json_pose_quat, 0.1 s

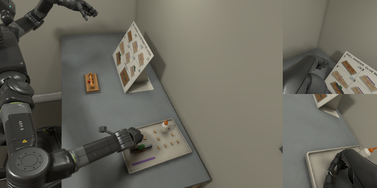R 416 -474 9, 0 0 -100, 86 51 0, 2, tips 18 34 106, 19 57 108, 6 43 70, -10 40 62, -21 39 56. L 541 227 330, 46 -64 -61, -78 -63 7, 96, tips 15 12 123, 21 -106 124, 4 -106 125, -13 -107 122, -28 -104 102. Base. Camera 151 -847 818, 44 55 -71, 84 -54 9
{"right": {"position": [0.416, -0.474, 0.009], "rotation": [0.002, 0.495, 0.869, -0.001], "gripper": 0.002, "thumb": [0.018, 0.034, 0.106], "index": [0.019, 0.057, 0.108], "middle": [0.006, 0.043, 0.070], "ring": [-0.010, 0.040, 0.062], "little": [-0.021, 0.039, 0.056]}, "left": {"position": [0.541, 0.227, 0.330], "rotation": [0.219, 0.816, -0.372, 0.385], "gripper": 0.096, "thumb": [0.015, 0.012, 0.123], "index": [0.021, -0.106, 0.124], "middle": [0.004, -0.106, 0.125], "ring": [-0.013, -0.107, 0.122], "little": [-0.028, -0.104, 0.102]}, "base": [0.000, 0.000, 0.000]}

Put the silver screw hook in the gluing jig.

{"right": {"position": [0.416, -0.474, 0.023], "gripper": 0.000, "thumb": [0.018, 0.036, 0.105], "index": [0.019, 0.053, 0.106], "middle": [0.006, 0.043, 0.067], "ring": [-0.010, 0.040, 0.061], "little": [-0.021, 0.040, 0.055]}, "left": {"position": [0.541, 0.228, 0.330]}}
